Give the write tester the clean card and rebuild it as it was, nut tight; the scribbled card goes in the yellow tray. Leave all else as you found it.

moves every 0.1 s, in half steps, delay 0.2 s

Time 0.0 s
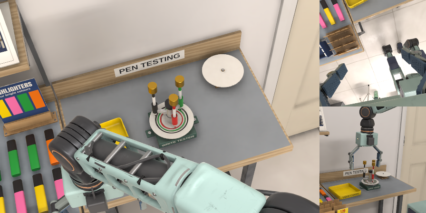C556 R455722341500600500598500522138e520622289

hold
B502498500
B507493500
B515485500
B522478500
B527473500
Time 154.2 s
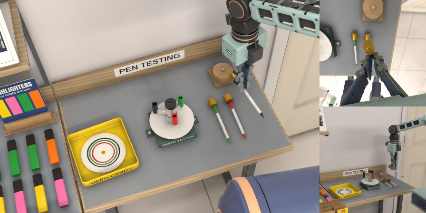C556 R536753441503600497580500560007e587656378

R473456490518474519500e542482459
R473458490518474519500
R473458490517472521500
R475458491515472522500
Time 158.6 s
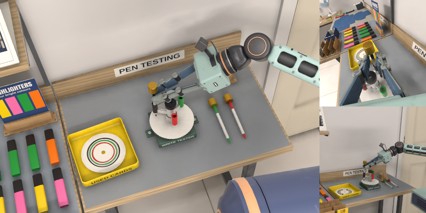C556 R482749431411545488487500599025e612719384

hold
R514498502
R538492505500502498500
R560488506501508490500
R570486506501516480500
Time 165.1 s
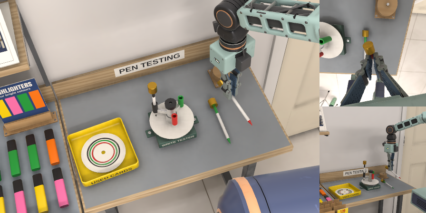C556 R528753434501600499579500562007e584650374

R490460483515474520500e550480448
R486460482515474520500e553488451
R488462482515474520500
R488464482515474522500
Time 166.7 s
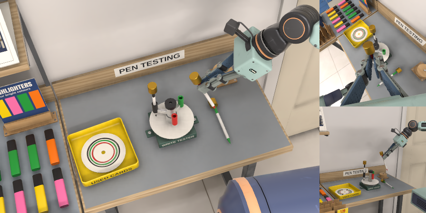C556 R508729423432573503505500600007e623679366

R486500498501492506500
R496500499
R500500500500500500500
hold
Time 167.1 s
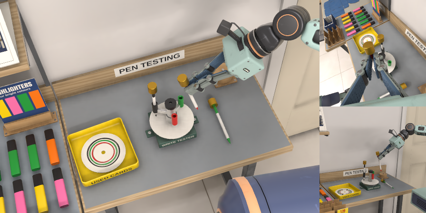C556 R503729422426568496494500600007e623685369

R498500500500500502500
R494498499499498508500
R486500498498496516500
R478502499499494524500
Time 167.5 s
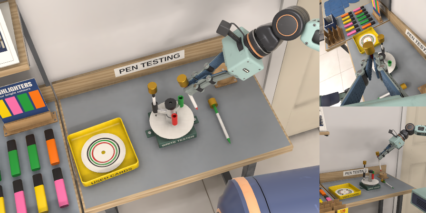C556 R503729422426567496494500600007e623687370

R472502496498492528500
R474504496496492528500
R478510499497494522500
R486520498498498512500
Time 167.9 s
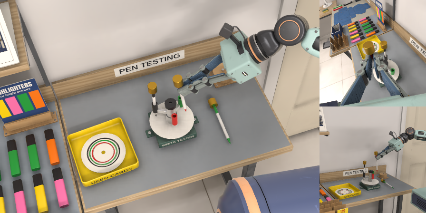C556 R498730422415552490489500599007e624702372

R496528497
R500534498
R502538500
R500546502
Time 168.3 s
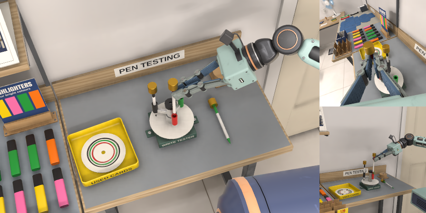C556 R495735421412545489487500599007e624710373

R500552500e500538498
R500548500e498534500
R502538500
R502520500
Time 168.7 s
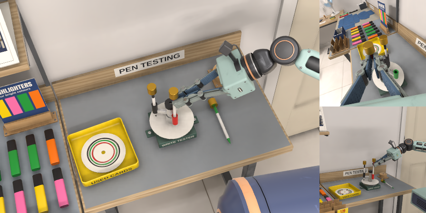C556 R495744421412545488487500599007e624715373

hold
hold
R500500500
R500500500500500500521
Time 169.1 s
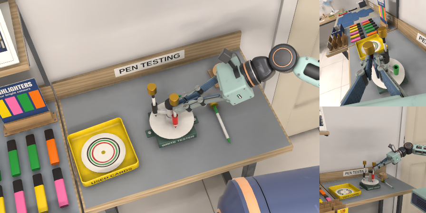C556 R495749421412545489487500599007e624717372

hold
hold
hold
hold
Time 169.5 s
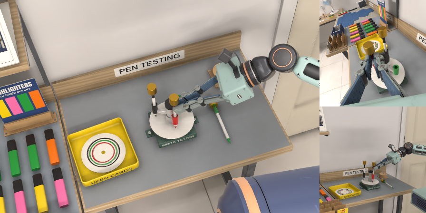C556 R495749421412545489487500599018e624717373

hold
R504500501
R524496503500502498500
R546490506501504494500
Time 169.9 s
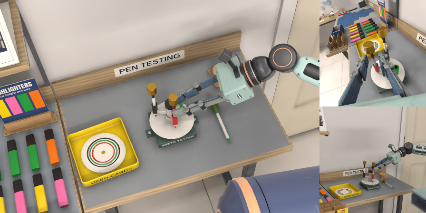C556 R496749421412546489487500599028e624717372

R552486503502512486500
R548486503501520478500
R544486500500524474500
R542488502500526474500
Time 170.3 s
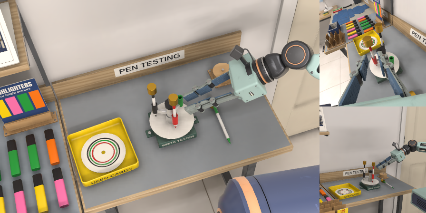C556 R506746422416554497497500600028e630706366

R542488502498526473500
R540490503496524473500
R531496506496524473500e473398478
R521502507496524473500e459402486
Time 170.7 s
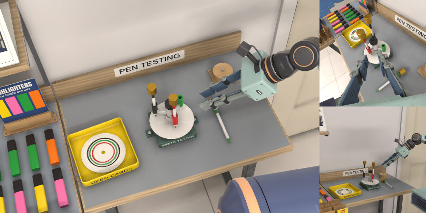C556 R515744423430570511516500599028e630682358

R513508508494524473500e446404497
R507512509491524475500
R505516511489526474500
R503518510489526474500
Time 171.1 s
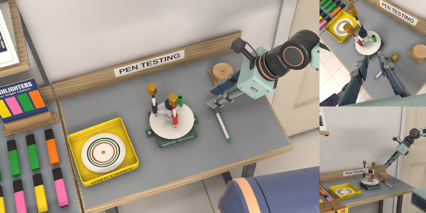C556 R519745424446582518532500595028e623666356

R501518510489526476500
R500518512487526476500
R502516514487524476500
R502516514487524478500
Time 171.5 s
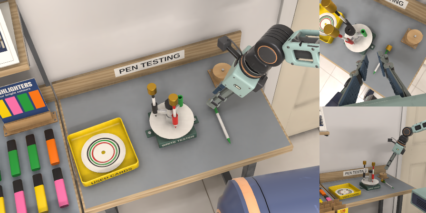C556 R519749427468593519552501585028e601648361

R502518512485526480500
R500520514483526479500
R500520514481524479500
R502520514480524481500
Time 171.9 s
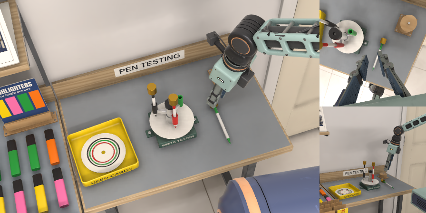C556 R520753430487598512568500574028e587646368

R504520515480526481500e459534549
R504522515480526483500
R504522517480524485500
R504522517480524485500
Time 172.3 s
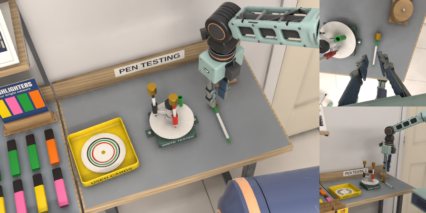C556 R520758433501600497581501559028e577653379

R504524517478524485500
R502528514478524487500
R502536512477526489500
R501540508477524491500
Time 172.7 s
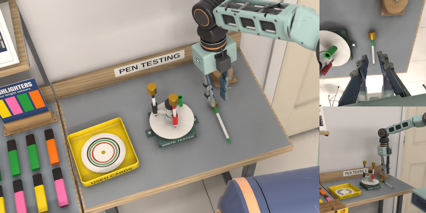C556 R521763437510597479590500543028e568665389

R499538504481520493500
R500530502487514494500
R502516502
R500504502498502500500
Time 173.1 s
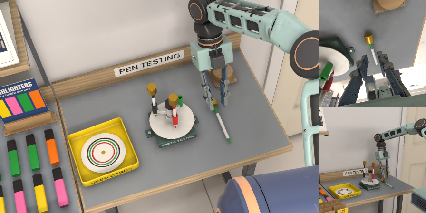C556 R521771438511592462596500528028e561678396

hold
R500500500
R500504500
R500520500
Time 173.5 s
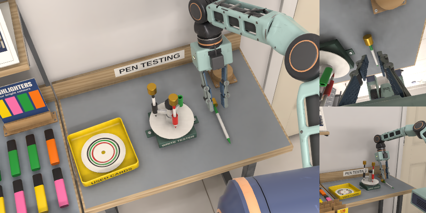C556 R521772438511592461596500528028e561679396

R500538500
R500540500500498500500
R500532500
R500520500
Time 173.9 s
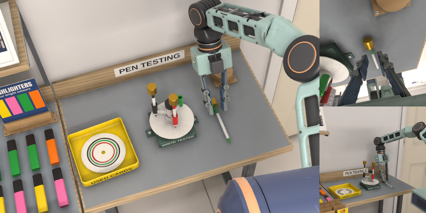C556 R521778438511592461596500528028e560682398

Re504506503
hold
R500498500500500500472
hold
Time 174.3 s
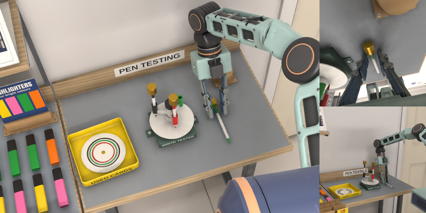C556 R521780438511592462596500528028e561683398

hold
hold
hold
hold
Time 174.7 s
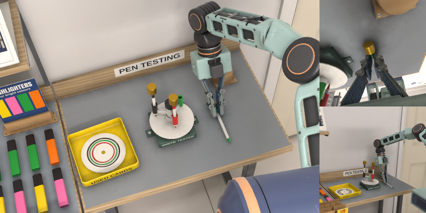C556 R521780438511592462596500528008e561683398

hold
hold
R500476500504498501500
R500450498508492503500
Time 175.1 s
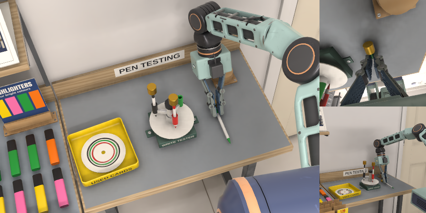C556 R521780438511592462596500528007e561683398

R499432496515484506500
R499428496521478507500e535422462
R497434495523476509500
R497444495523476511500
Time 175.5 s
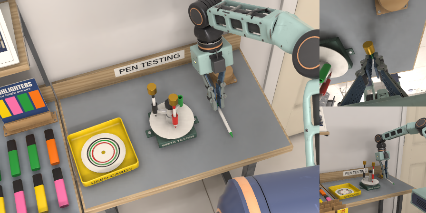C556 R521767438511596473592500539007e565670392

R496454497520474513500
R496458497520472515500
R496460497520474517500
R496460497520474517500
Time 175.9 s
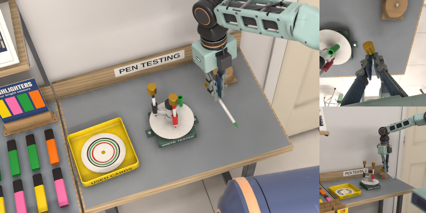C556 R520757437505600492583500557007e573656383

R496460497520474517500
R496460497518474517500
R498460498518474519500e554484459
R498462500517474521500
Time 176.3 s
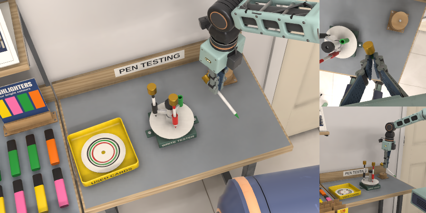C556 R520749436494600506571500570007e580649375

R500462502515474522500
R498462500513474522500
R498462500513474522500
R498462502513472524500
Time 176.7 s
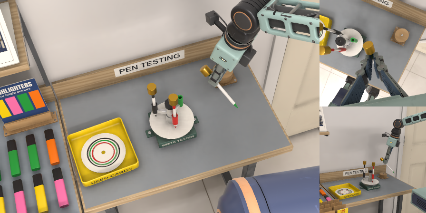C556 R519739436475595516554500584007e595647364

R498466502511472524500
R496470501509474523500
R488476500507472523500
R484482502507472523500
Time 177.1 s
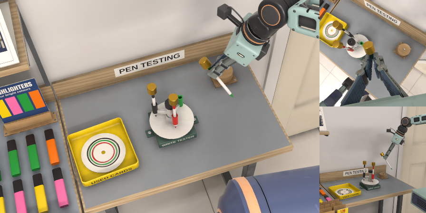C556 R518731436455588517535500594007e609655361

R478490501505472525500
R474494498503470525500
R470500500503470523500
R470502500503472521500e511582538
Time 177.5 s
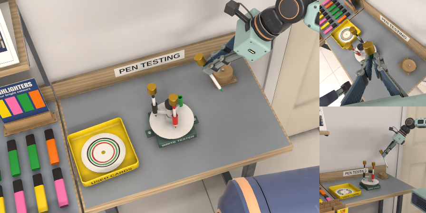C556 R515729436439579510516501599007e616666365

R474502498502476518500e503572535
R480502499500482514500
R488500498
R496500499500498502500
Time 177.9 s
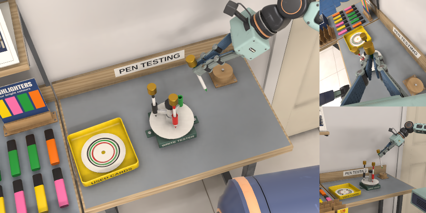C556 R508729436427568496495500600007e618685374

hold
hold
R492500499499498508500
R484502500500496516500
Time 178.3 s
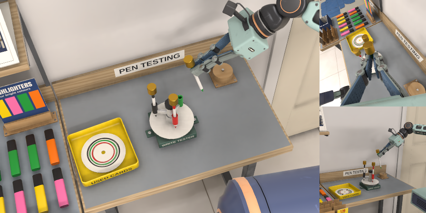C556 R508729436426567496494500600007e618686374

R476502501499494524500
R470502498496492528500
R472506498496492528500
R478512499499494522500
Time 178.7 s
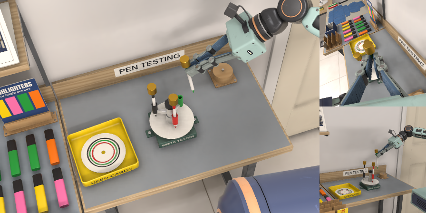C556 R503730436417555491490500599007e619697377

R488520500500498512500
R496528499499500504500
R500534500
R502538500
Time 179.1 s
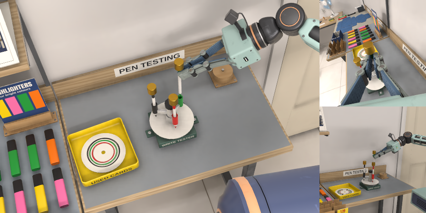C556 R499734436412545488487500599007e619707378

R502546500
R500552500
R500550500e500534498
R500538500
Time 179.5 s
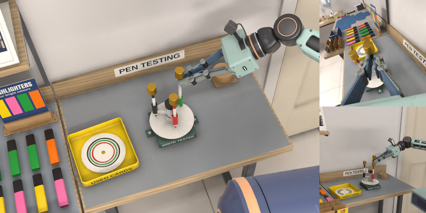C556 R499744436412545488487500599007e619712378

R502520500
hold
hold
R500500500
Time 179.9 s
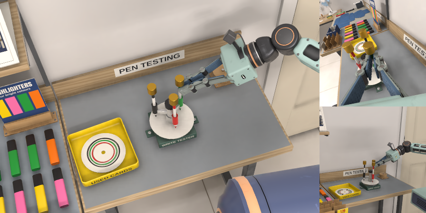C556 R499749436412545488487500599007e619716378

R500500500500500500521
hold
hold
hold
hold
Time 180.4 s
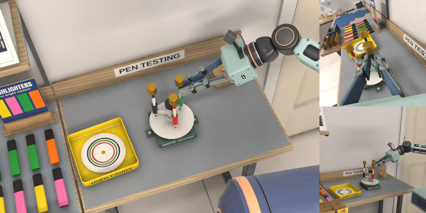C556 R499749436412545488487500599026e619716378

hold
R504500501
R520496503
R542490506500500500515
R559482508
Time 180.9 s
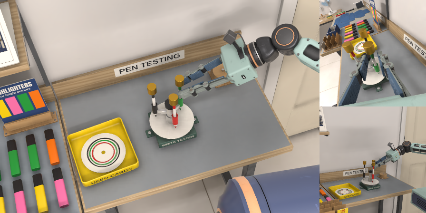C556 R500749436412545488487500599028e620716377

R571474510500500500532
R579468511
R579468511500500500521
R562474506e514496484
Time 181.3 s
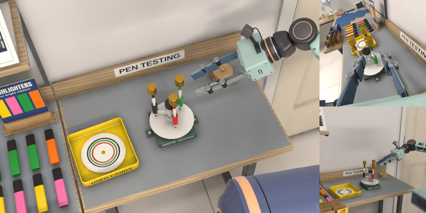C556 R512745438412545489487500599050e624715373

R544480506
R522490503
hold
R500500500
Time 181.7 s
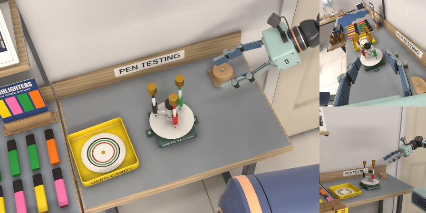C556 R526740439411545489487500599071e627713369

hold
hold
hold
hold
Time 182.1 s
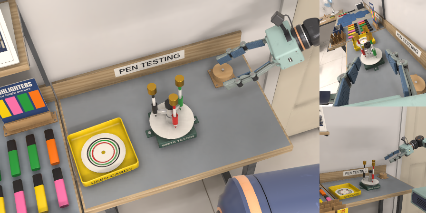C556 R527739440411545489487500599071e628713369

hold
hold
hold
hold
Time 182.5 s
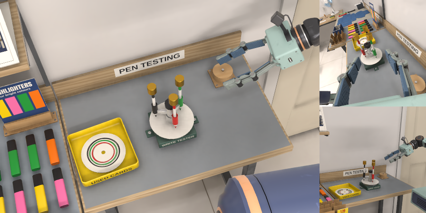C556 R527739440412545489487500599071e628713369

hold
hold
hold
hold
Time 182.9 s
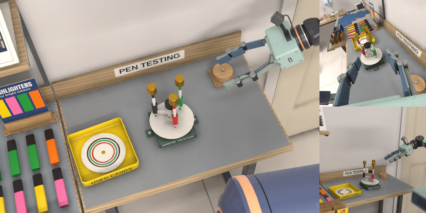C556 R527739440412545489487500599071e628713369

done
